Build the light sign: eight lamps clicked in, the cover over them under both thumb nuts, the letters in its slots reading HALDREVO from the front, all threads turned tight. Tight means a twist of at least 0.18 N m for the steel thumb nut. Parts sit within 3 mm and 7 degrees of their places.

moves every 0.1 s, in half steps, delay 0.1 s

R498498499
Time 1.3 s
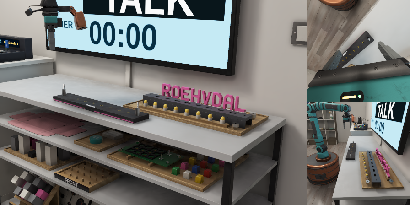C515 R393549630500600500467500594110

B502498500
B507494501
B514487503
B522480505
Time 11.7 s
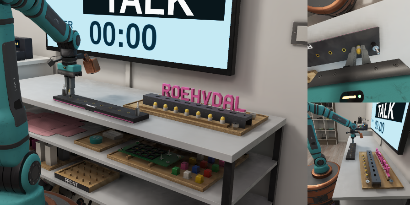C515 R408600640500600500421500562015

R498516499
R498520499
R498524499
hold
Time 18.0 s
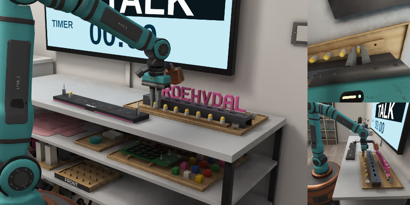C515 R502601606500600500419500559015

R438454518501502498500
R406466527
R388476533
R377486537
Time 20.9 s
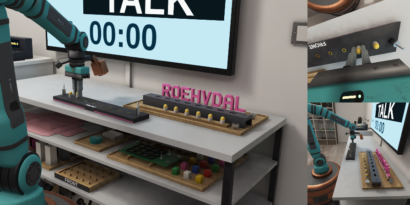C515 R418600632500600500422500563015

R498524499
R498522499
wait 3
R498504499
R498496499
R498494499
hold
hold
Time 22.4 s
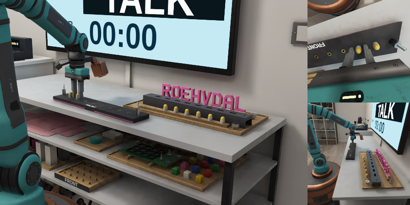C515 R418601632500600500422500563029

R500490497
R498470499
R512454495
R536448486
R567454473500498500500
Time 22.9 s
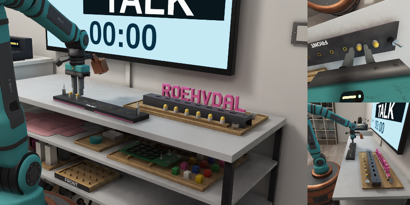C515 R419597632500600500422500563029

R591466464
R610476457
R621484453501498498500
R631488451
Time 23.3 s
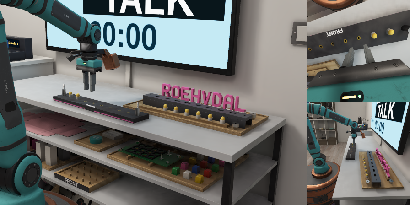C515 R434592626499600500421500562029

R635492449
R642494447498498499500
R646496446
R647498444498496499500
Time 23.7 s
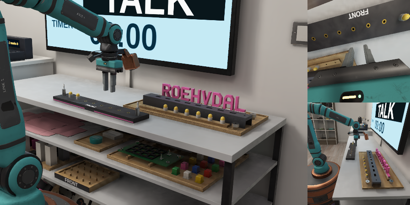C515 R460590618499600500421499561029

R644500444
R643500446
R638502446500498497500
R632502450
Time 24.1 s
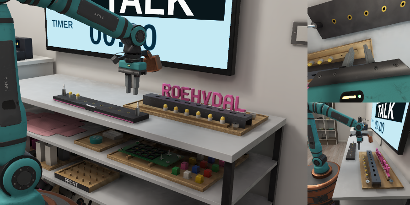C515 R484590609499600500420499560029

R625504452
R618506456498498499500
R610510460
R588514467498498499500
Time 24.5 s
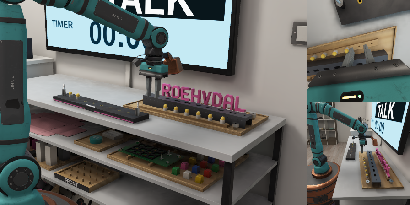C515 R504592602499600500419499559029

R558518478
R529518488
R514512493
R505506497
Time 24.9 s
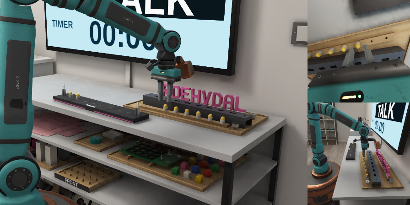C515 R512595599500600500419500559029

hold
R498500499
R498500499
hold
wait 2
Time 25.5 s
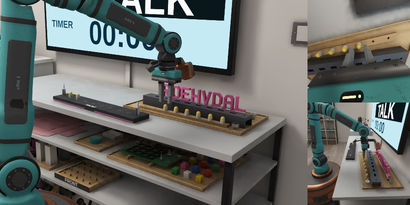C515 R512595599500600500419500559029

R498514499
R498528499
R498538499
R498536499
R498524499
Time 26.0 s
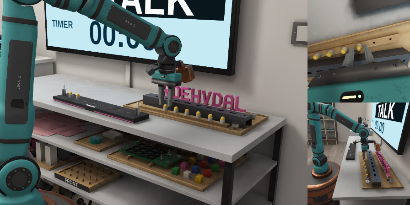C515 R512599599500600500419500559029

hold
hold
R497498500500500500471
hold
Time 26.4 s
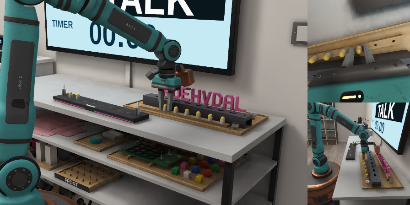C515 R512603599500600500419500559029

hold
R498498499
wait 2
R498480499
R494462500
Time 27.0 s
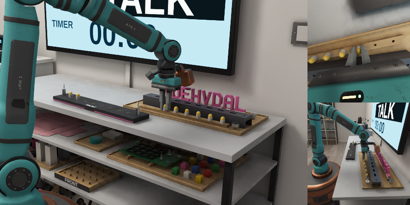C515 R512603599500600500419500559015

R469452508
R438454518
R406466527
R388476533500502500500
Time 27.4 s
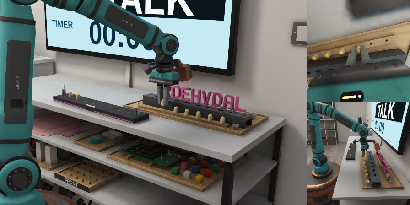C515 R508596600500600500419500559015

R377484537
R370488539
R363494541502502501500
R359496543502504501500
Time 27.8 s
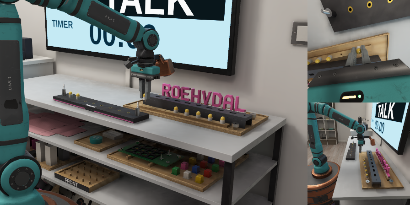C515 R489593606500600499420501559015

R356498543
R356498543
R357500541502502501500
R360500541
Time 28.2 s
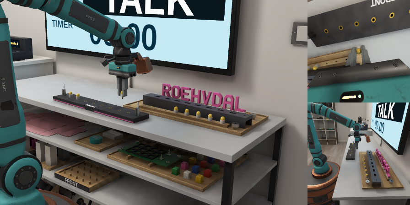C515 R465593613501600499421501561015

R367502539502502501500
R374504537
R385508533502502501500
R396512530
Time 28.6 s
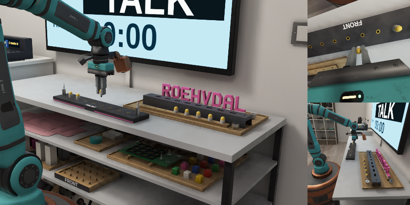C515 R441594620501600500421501562015

R424516522
R454518514500502503500
R478516507
R490512502
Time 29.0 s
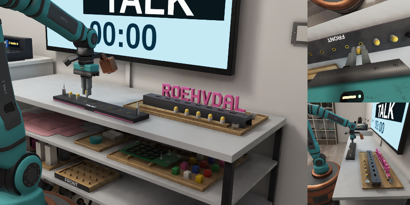C515 R429596624501600500422500562015

R494506500500500500500
hold
hold
hold
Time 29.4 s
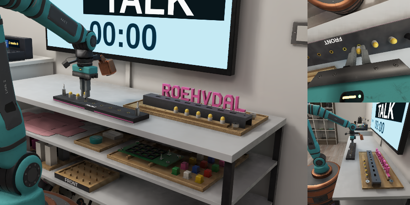C515 R428598624500600500422500562015

R498504499
R498510499
R498514499
R498512499
R498514499
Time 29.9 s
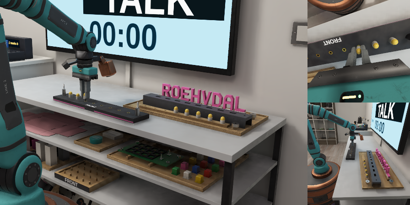C515 R428600624500600500422500562015

R498516499
R498520499
R498522499
R498520499
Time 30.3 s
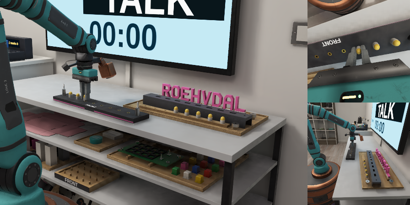C515 R428601624500600500422500562015

hold
hold
R498504499
R498496499
R498494499
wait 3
R498494499500500500514
hold
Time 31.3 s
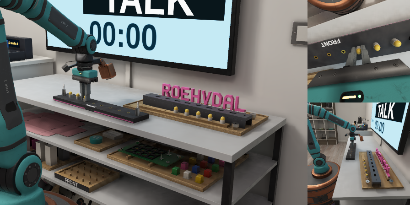C515 R428602624500600500422500562015

hold
hold
R498488499
R498472499
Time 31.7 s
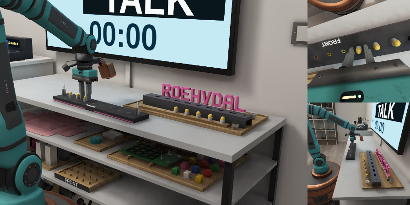C515 R428602624500600500422500562029

R514456493
R537448484
R567452473
R592464466500498500500
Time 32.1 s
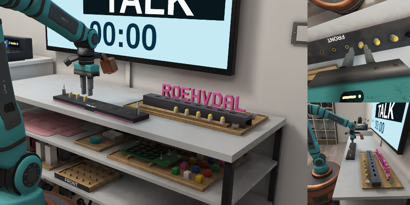C515 R431595623500600500422500562029

R610476460
R621486456
R630490453
R635492449500498497500
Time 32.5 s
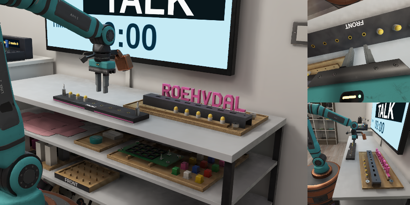C515 R449591617499600500421499562029

R640494446
R646496446
R649498445498498499500
R647500444
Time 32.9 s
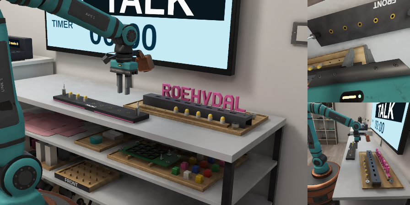C515 R473590609500600500421499561029

R643502446498496499500
R639502448
R632504450
R627504453
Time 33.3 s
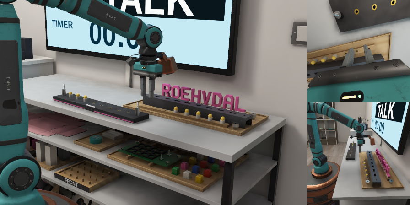C515 R497591601499600500420499560029

R618506456500498497500
R610510460
R588514467
R558518478
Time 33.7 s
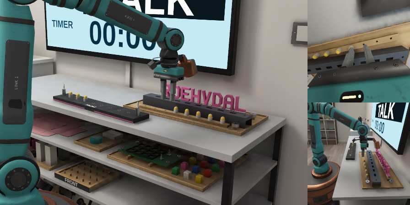C515 R516592594500600500419500559029

R529518488
R512512495
hold
R501502498
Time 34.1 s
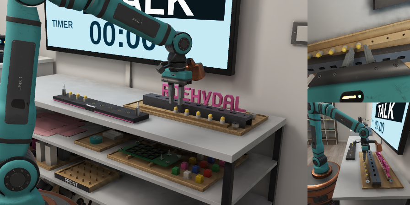C515 R522595592500600500419500559029

R500500500
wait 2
R498498499
R498500499
R498514499
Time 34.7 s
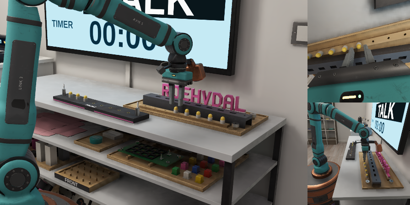C515 R523595592500600500419500559029

R498528499
R500538500
R498536499
R498524499
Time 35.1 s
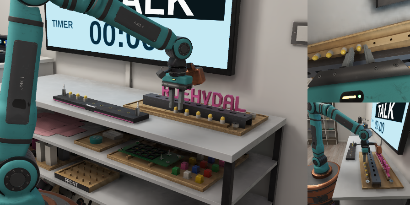C515 R523601592500600500419500559029

hold
hold
R497498500500500500471
hold
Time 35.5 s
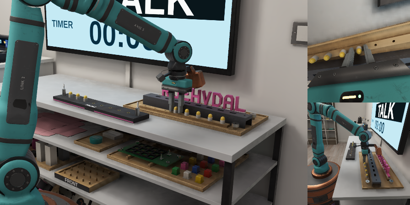C515 R523603592500600500419500559029

hold
hold
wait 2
R500480500
R494462500
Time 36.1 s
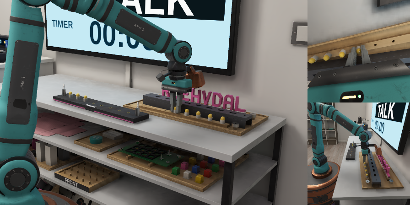C515 R522602592500600500419500559015

R469452508
R438454518
R406466527
R388476533500502500500
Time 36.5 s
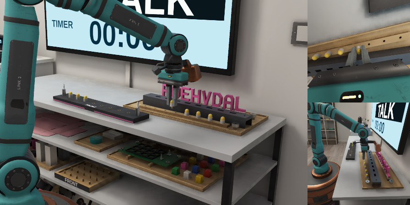C515 R515595594501600500419501559015

R375486536
R368490538
R361494540502502501500
R357496541
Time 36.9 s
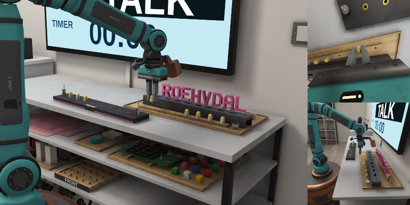C515 R496593599501600499420501560015

R354496542502502501500
R354498542
R357500541502502501500
R361502540500502503500
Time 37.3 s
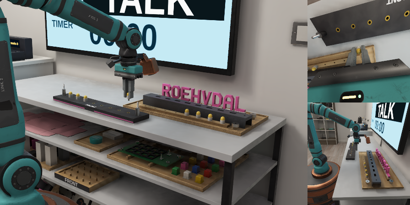C515 R472593606501600500420501561015

R367502539500504503500
R374504537
R384508535
R396512530
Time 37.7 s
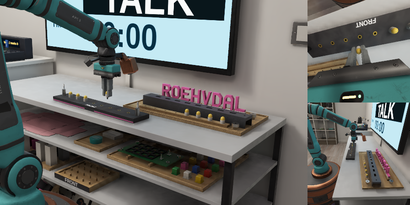C515 R448594613501600499422501562015

R425516520
R453518512
R478516505
R489510504
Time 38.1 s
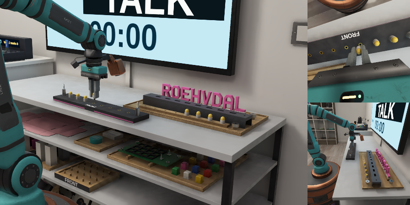C515 R439597616500600500422500562015

R494504500
hold
R498500499
hold
hold
